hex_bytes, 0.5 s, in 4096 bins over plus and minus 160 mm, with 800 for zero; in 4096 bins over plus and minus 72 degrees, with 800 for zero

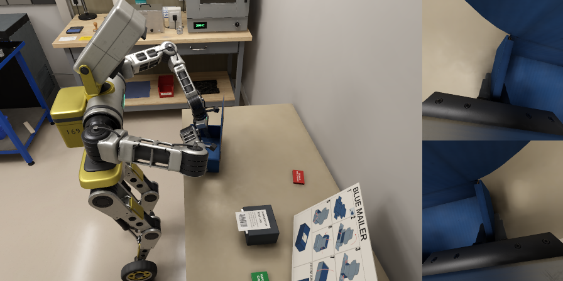R -26 917 810, 31 95 -2, -6 0 -100, 9. L -15 925 1045, 29 96 -2, -5 0 -100, 9. Base. Camera 945, 0 68 73, 100 0 0

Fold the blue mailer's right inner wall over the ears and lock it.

7D781C880800800800EB0800800800800800800FFF800800800
